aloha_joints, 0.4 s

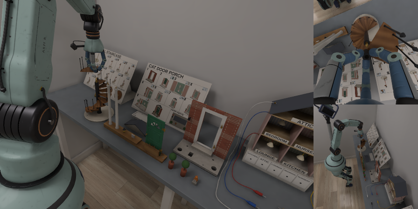R joints -32 10 101 -4 62 -8, 379 240 1083, 0 2 -100, 75 66 1, 15, tips 0 -13 146, 15 9 146, -14 9 146. Torso joints 270. Base. Camera -146 -475 1418, 72 45 -52, 58 -81 10
[-0.565, 0.176, 1.757, -0.070, 1.079, -0.135, 0.11, 0.000, -0.013, 0.146, 0.015, 0.009, 0.146, -0.014, 0.009, 0.146, 0.270, 0.000, 0.000, 0.000]

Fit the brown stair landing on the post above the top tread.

[-0.568, 0.209, 1.783, -0.080, 1.028, -0.122, 0.00, 0.000, -0.004, 0.142, 0.002, 0.001, 0.139, 0.000, 0.002, 0.139, 0.270, 0.000, 0.000, 0.000]
